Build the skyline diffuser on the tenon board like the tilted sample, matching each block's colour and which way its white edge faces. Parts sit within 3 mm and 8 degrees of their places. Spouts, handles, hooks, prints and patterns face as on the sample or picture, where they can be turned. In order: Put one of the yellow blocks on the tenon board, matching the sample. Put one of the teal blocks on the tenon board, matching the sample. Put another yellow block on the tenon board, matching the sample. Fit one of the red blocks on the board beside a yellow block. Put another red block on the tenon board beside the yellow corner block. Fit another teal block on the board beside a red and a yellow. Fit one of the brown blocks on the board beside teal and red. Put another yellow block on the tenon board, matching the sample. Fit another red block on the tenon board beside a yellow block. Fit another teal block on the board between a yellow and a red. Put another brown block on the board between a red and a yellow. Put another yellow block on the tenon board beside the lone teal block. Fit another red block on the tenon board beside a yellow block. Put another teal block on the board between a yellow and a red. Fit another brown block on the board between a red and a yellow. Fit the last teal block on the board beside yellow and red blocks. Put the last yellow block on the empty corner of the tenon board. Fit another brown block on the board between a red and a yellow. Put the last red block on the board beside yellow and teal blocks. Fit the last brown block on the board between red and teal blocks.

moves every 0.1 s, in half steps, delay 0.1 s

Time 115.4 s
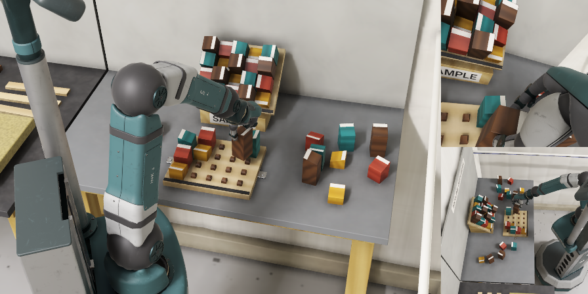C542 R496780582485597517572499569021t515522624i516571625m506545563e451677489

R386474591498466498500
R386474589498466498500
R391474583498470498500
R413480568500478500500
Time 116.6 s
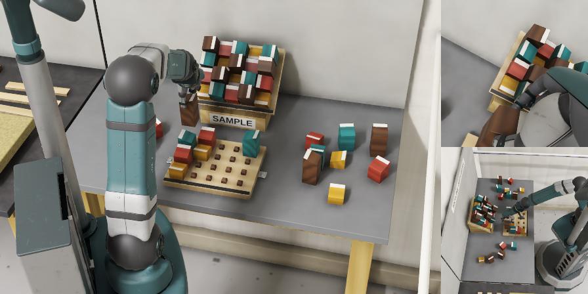C542 R463774607483598509544499590021t515522624i516571625m506545563e446679500

R500526500
R500536498
R500548498502500500500
R500556498
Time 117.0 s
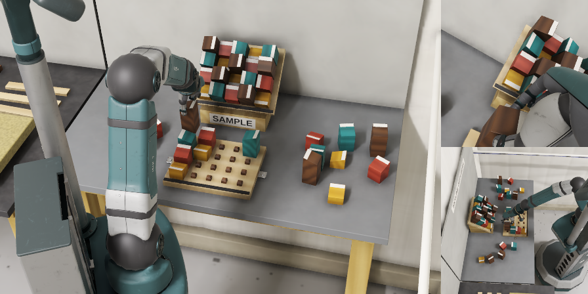C542 R463780607484598509543498590021t515522624i516571625m506545563e446681502

R502554498
R502540498500500500500
R500526498
R500514498
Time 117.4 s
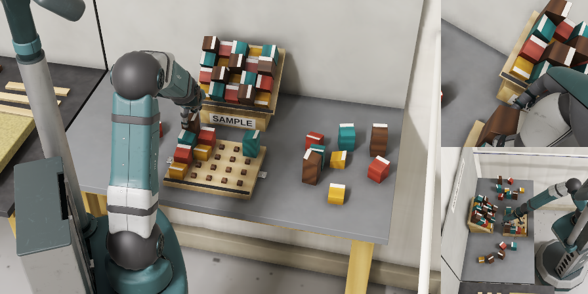C542 R463790607484598510543498590021t515522624i516571625m506545563e448683508

R502508498
R502508498
hold
hold
R500504500t500512498i501488498
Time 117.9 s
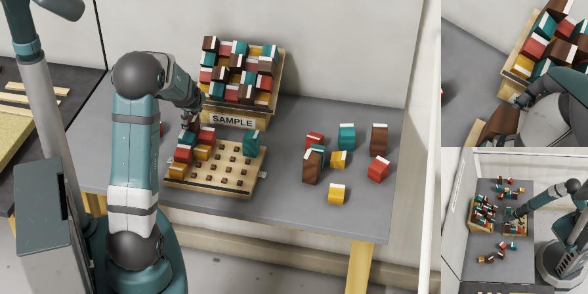C542 R463791607484598510544498590021t516522624i516571625m506545563e448684509

R498502500t500504499i500496499
Rt500499500i500501500
R500496500t500497500i500503500
R500472500t500495500i500505500
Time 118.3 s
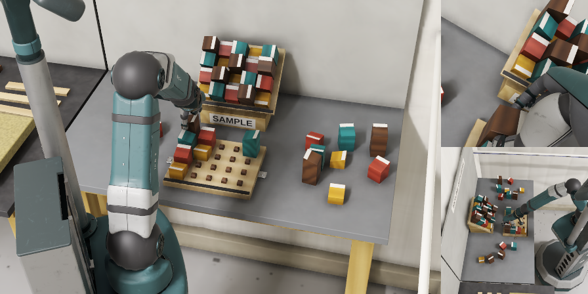C542 R463791607484598510543498590024t516520624i515573625m506545563e448684509

R500448504498498498500t500494500i500506500m500499505
R498456516495484489500t500496500i500504500m500498507
R498480532490470481500m500498508
R497504542487466478500m500500506
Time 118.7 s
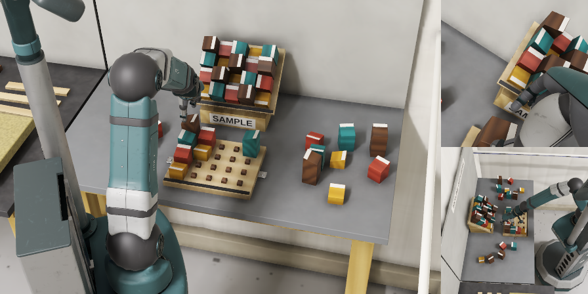C542 R463784609488599507537498593031t515515624i515579625m506543569e447682506

R497514542488468480500
R497516524494480487500m500501502
R499516508
R500518500m500500501
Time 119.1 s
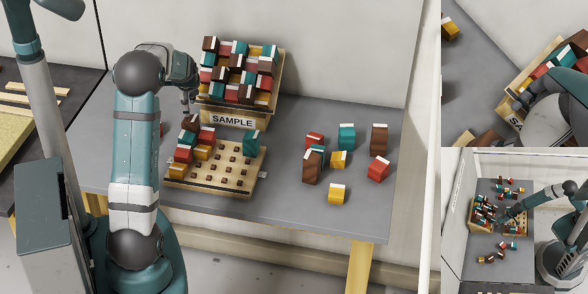C542 R463786615499600498519502598031t515515624i515579625m506544573e448686513

R502518498
R502524496
R502528496t500501501
R500532496
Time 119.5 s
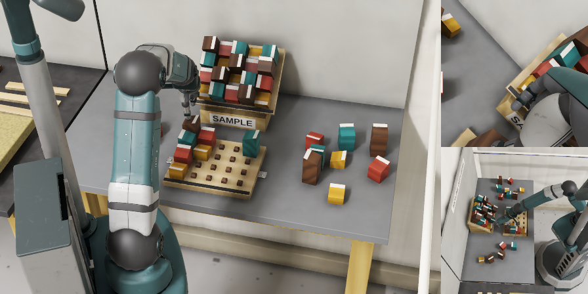C542 R463788615500600498519502598032t514514624i515579625m506544574e448687515

R500532496
R500532496t502502501
R500530496t502502501
R498516498
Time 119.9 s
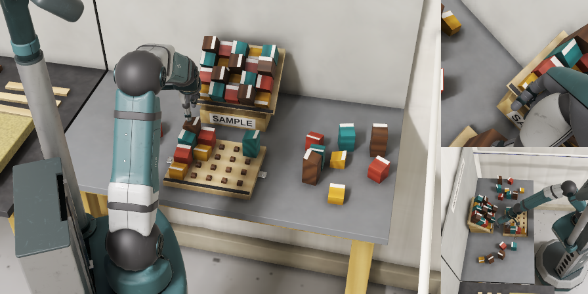C542 R464789615500600497519503598032t515514624i515579625m506544574e448687515

R498502502
R496498501
hold
hold
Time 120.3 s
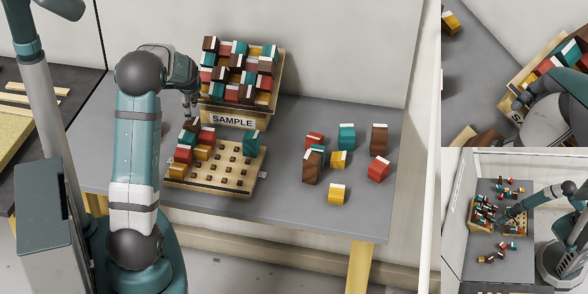C542 R464789615500600497519503598031t516515625i515579625m506544574e448687515

hold
R506480497t500499499i500501500
R520464488500502498500
R553466462500506496500t499498499
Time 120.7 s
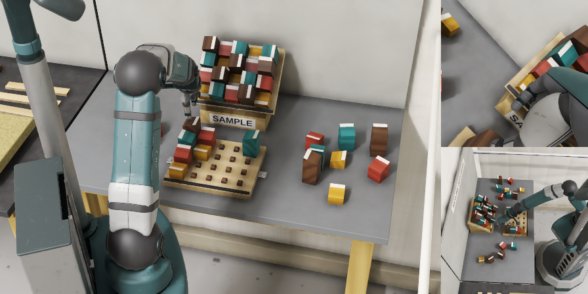C542 R464786615500600498519501598031t516515625i515579625m506544574e448686514

R588484439501510492500
R608500425501512490500
R613508421499512490500
R613510421498512488500
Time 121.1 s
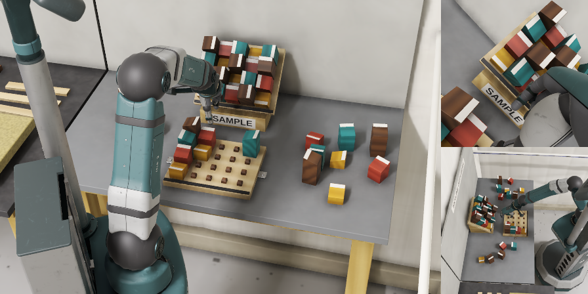C542 R482784602505600499526499597033t515514624i515580625m506544574e451682505

R617510422498510486500
R617512422496510485500
R617512420496510485500
R619510420496512485500
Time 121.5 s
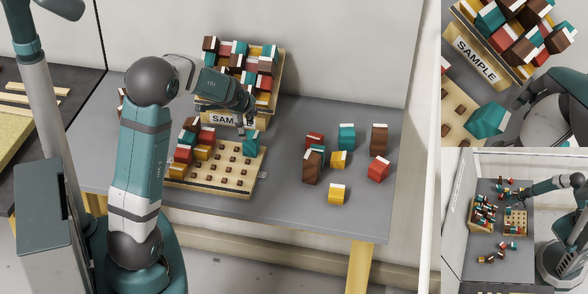C542 R505786586514599497533498594033t515514624i515580625m506544574e455681499

R619510420494512485500
R619510420494510485500
R617510422492510487500
R617512420492512487500
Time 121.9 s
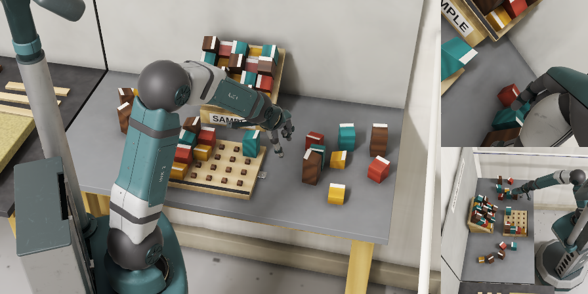C542 R528788571524597492540498591033t515514624i515580625m506544574e461681496

R617518420494512487500
R610534425493512489500
R597552434493510491500
R564560456495506493500
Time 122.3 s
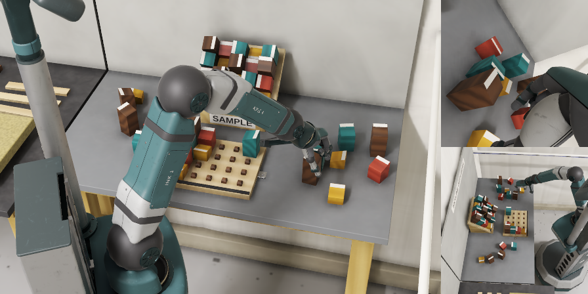C542 R551793556530594485548499588033t515514624i515580625m506544574e470684496

R531552476497500496500
R511530489
hold
hold
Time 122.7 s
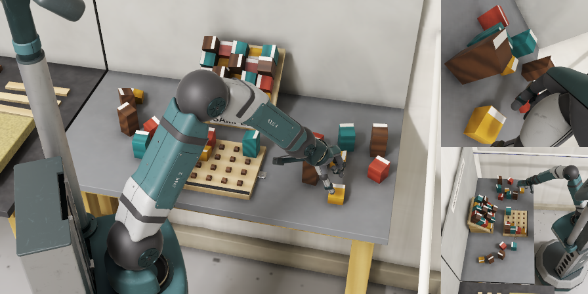C542 R557802551532593482549500587033t515514624i515580625m506544574e478688498

hold
R502514500
R502528500
R502540500
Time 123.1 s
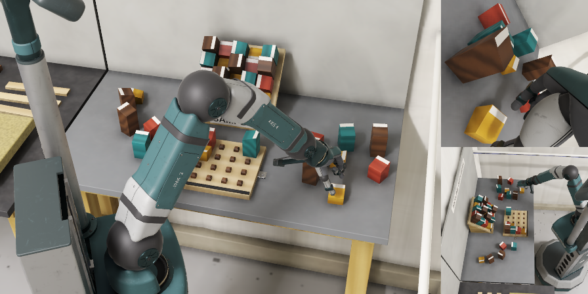C542 R557802551532593482549500587033t515514624i515580625m506544574e479689498

R500542500
R500536500
R500524500t500505500i500495500
hold
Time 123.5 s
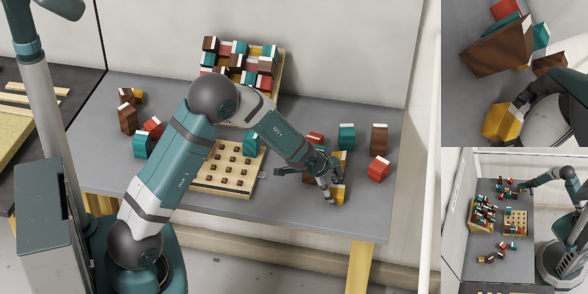C542 R558810551532593482549500587033t515514624i515580625m506544574e483693501

Rt500505500i500495500
R500500500t500504500i500495500
Rt500503500i500495500
Rt500499500i500498500
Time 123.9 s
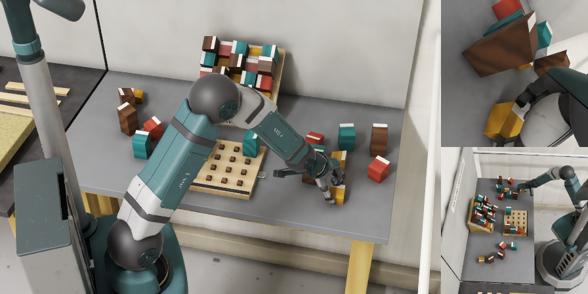C542 R557812551532593482549500587025t515519624i515574626m506544574e484693502

Rt500503500i500497499m500500499
Rm500500497
R500500500502502502500t500505500i500496500
R502500500505510507500m500500497
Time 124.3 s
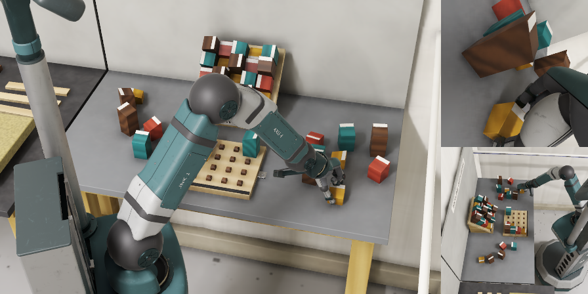C542 R557812551532593482549500587024t515519624i515573625m506544572e484693502

R504500499510520513500i500496500m500500497
R504500497516530520500i501495499
R506500497517538524500t501504499m500500498
R506500497521540525500
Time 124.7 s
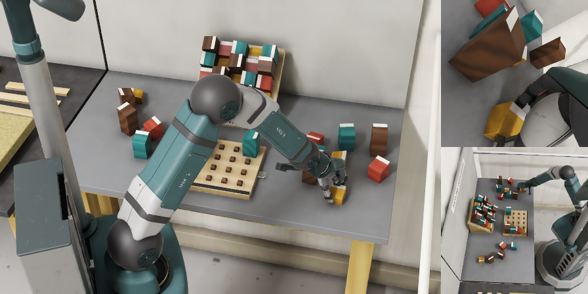C542 R558812551519597486563499578023t515519625i515572626m506544569e484694501

R504500497522542521500
R505498495524542519500
R505498495524542517500
R503500494525540513500
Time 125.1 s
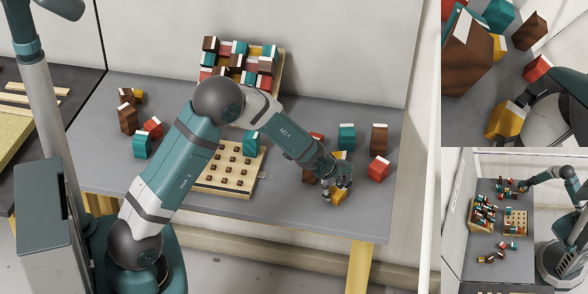C542 R558812551501600499583500555023t515519624i516572625m506544568e486694500

R503500494525540511500
R501500494523534509500
R501500494519526508500
R500502496510516503500
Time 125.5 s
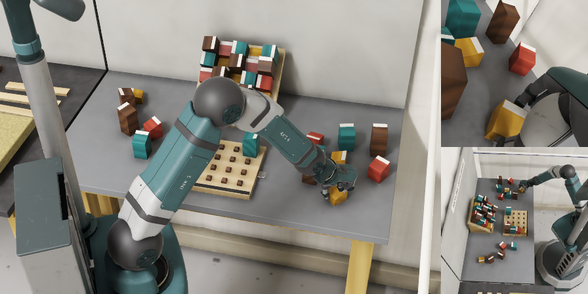C542 R558812551495598517595500532023t515519624i516572625m506544568e486694499

R500500498504506500500
R500500500
hold
Rt500506499i500495499
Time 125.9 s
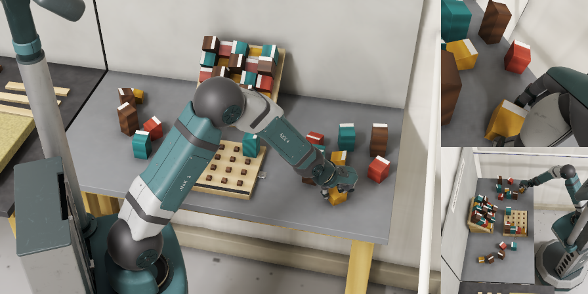C542 R558812550495598520596500527023t515519624i516572625m506544568e486694499

Rt501511498i501490498
R500494500t501516497i501485497m500501498
R496476501t501516497m500500497
R484458502500498500500t501516497i502485496m500500497
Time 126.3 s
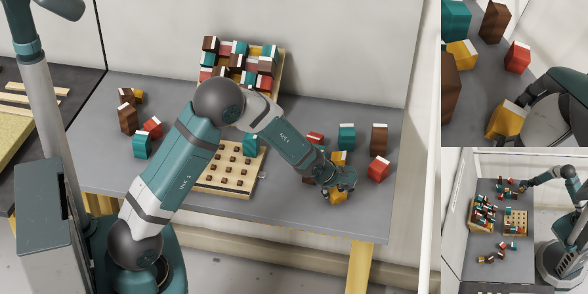C542 R558811550495598520596500527022t515521624i515571625m506544567e486693499

R447448505500492500500m500500497
R410452509498486500500i502484496
R392466513494478501500
R389482516488470500500
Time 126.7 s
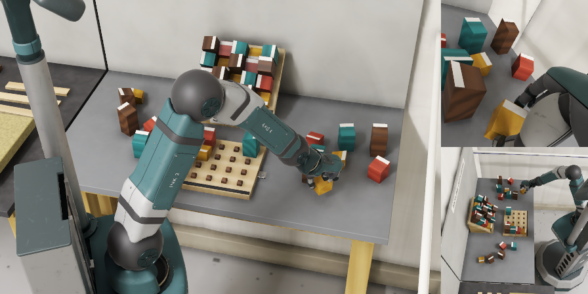C542 R545801552494598519594499534021t515521624i515571625m506544564e476686495

R407492521474454499500
R427496523462440499500
R440498525456432499500
R447498524458428499500i502485497m500501499
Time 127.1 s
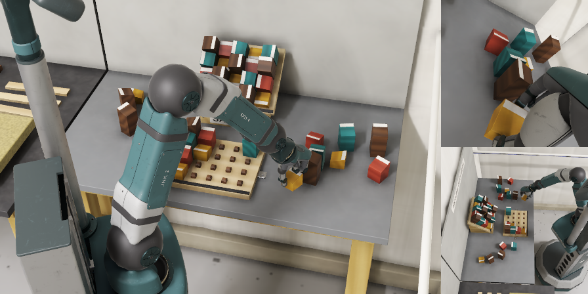C542 R528800554492600496577509563021t515521624i515571625m506544564e466682494

R451498524460426499500
R453498524462426501500
R453500524464426501500
R453500522468426502500
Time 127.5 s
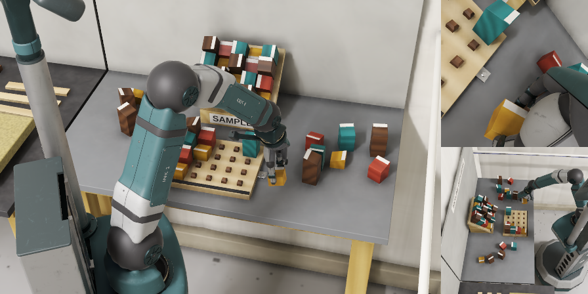C542 R518799557503594466535531588022t516521624i515571625m506545563e465683498

R455500521469426504500
R455500519469424504500
R457500519471422506500
R458500517473422509500
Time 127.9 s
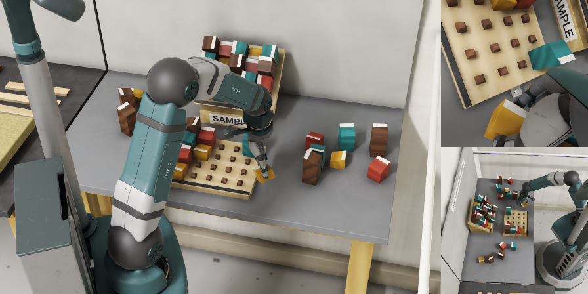C542 R511799560521586454491549587022t516521624i515571625m506545563e464685504

R462498515474422511500
R462498513476422511500
R462498513478424513500
R464498514478424517500
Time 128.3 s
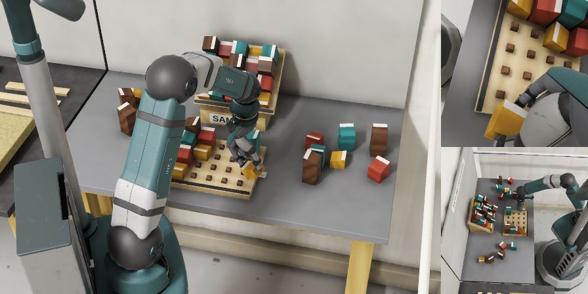C542 R502798564544580458440561552022t516521624i515571625m506545563e463688510

R466498514479422520500
R466498514481422522500
R466496514481424524500
R468494516480424528500
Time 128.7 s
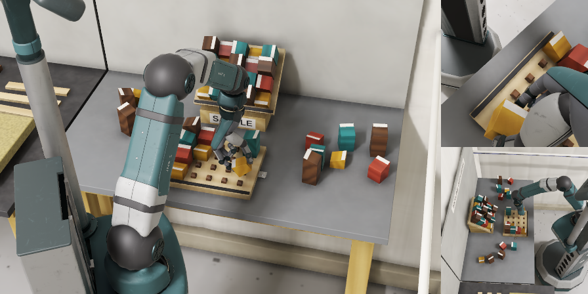C542 R495798568552581474416554502022t516521624i515571625m506545563e462691516

R467494518482426530500
R467494520484428532500
R467496522483428536500t499516497i502484496
R467496524485428538500
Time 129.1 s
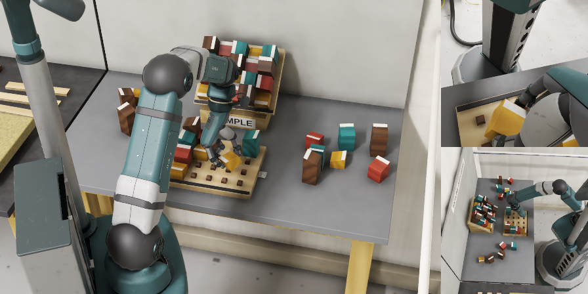C542 R489797571545589487417536457022t516521624i515571625m506545563e460695523

R464494528485432540500
R464494530487438541500
R468496526490452533500
R478498517493468523500
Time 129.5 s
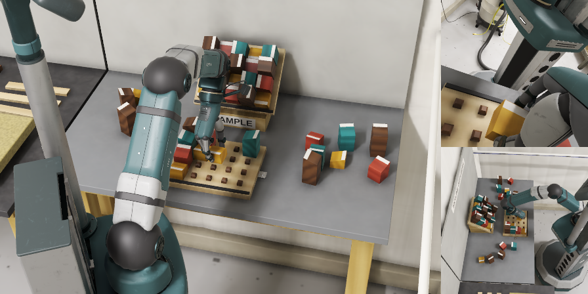C542 R481796577522597494443508418022t514521624i515571625m506545563e459702531

R489498509497484512500
Rt502516497
hold
hold
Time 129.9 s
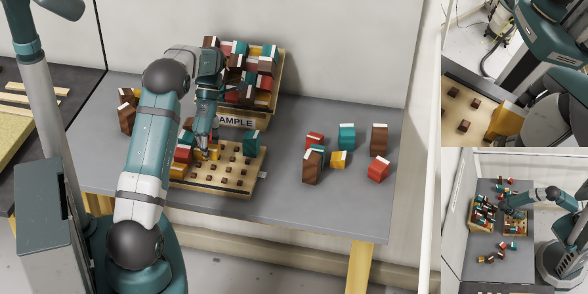C542 R477796580512599493455499411022t514521624i515571625m506545563e458705534

R500500498
R500502498
R502508498
R502516498498500502500
R502522498
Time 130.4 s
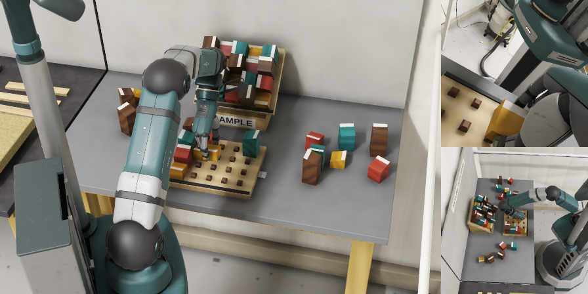C542 R477796580512599493455500411022t514521624i515571625m506545563e458705534

R502524500
R500524500
R500524500
R500524500
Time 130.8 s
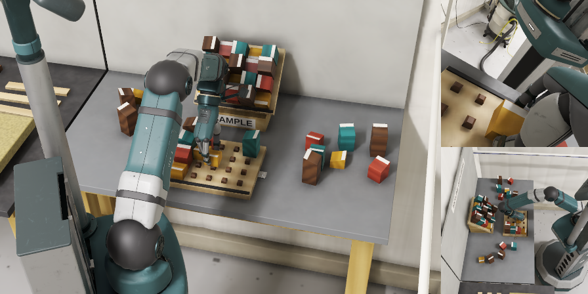C542 R478801580512599492455498411022t514521624i515571625m506545563e459708536

R500520500
hold
hold
hold
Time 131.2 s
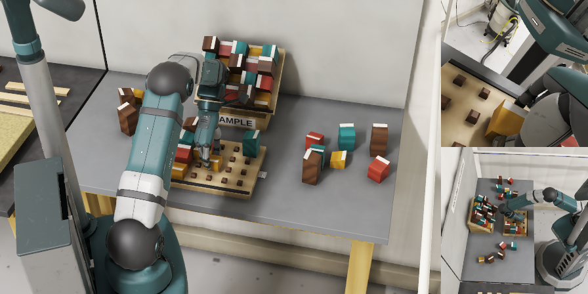C542 R478805580512599492455498411022t514521624i515571625m506545563e459710537

hold
R500504498t502520495i502481495
R500506498t503531490i504470489m500500501
R500512500t504536487i505465486
R500518500t504538486i506464485
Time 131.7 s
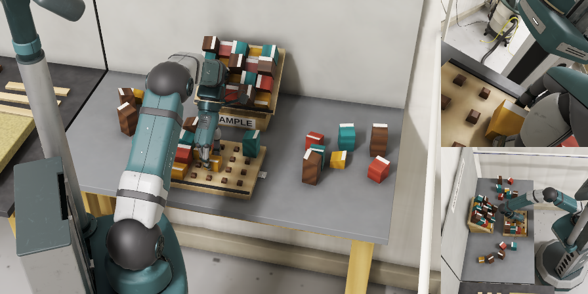C542 R478806580512599493455499411022t514521624i515571625m506545563e459709537

R500522500i506464485m500500499
R500524498
Rt505537486
hold
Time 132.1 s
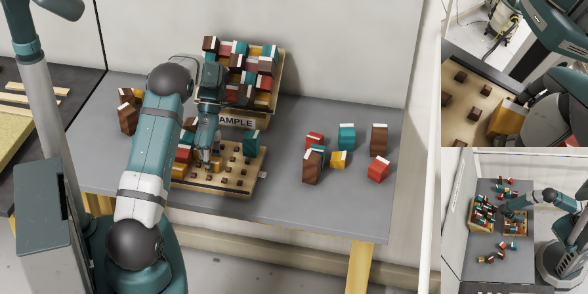C542 R477807580512599493455499411020t514522624i518571625m506545563e459711538

hold
R500508498t504529491i502472490
R500502500t501510498i500490498
R500502500t500499500i500501500
R500498500
R500478500t500498500i501502500
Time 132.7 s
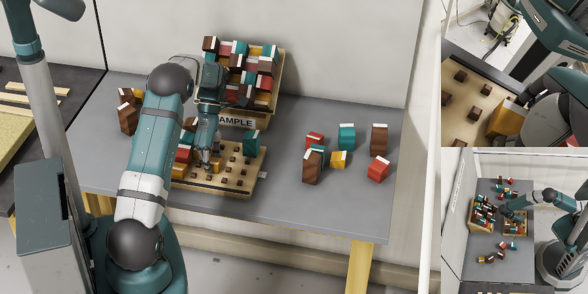C542 R477808580512599492455499411023t514520624i517572626m506545562e459711538

R502452500502502498500t500497500i501503500
R502424500506518485500t501492500i500508500m500499505
R504406500512536469500t501494500i498508500m500499506
R513408508517552460500i498504500m500500506
